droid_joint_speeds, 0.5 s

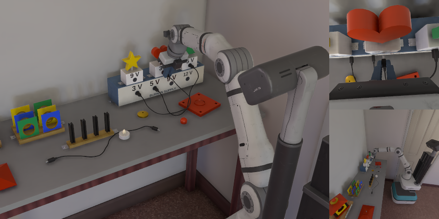R joints 15 32 71 5 54 -11, 739 -164 851, 39 -4 -92, -9 -100 0, 11. Torso joints 216. Camera -496 824 1696, 66 -52 -54, -61 -79 2

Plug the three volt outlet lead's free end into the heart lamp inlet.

[-0.01, 0.11, -0.17, -0.01, 0.07, 0.02, 1.00, 0.000]
